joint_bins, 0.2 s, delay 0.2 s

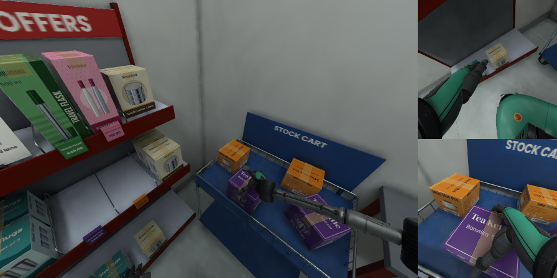R joints 43 47 -78 92 5 -52 127, 531 -198 812, 31 36 -88, 75 -66 0, 96, tips 18 -35 109, 21 123 112, 4 123 115, -12 126 108, -31 125 83. L joints -33 38 -30 98 -20 -44 113, 165 257 626, -4 -31 -95, -66 -71 26, 30, tips 56 -104 75, 27 -144 97, 5 -153 102, -17 -145 97, -39 -121 88. Torso joints 356. Base. Head 0 36. Camera 101 0 1427, 79 0 -61, 0 -100 0

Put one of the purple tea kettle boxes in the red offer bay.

128 128 128 128 128 128 128 255 129 124 125 128 132 126 128 129 128 128 128 128 128 128 128 128 128 128 128 128 128 128 80 128 128 128 128 128 128 128 128 128 128 128 128 128 128 128 128 128 128 128 128 128
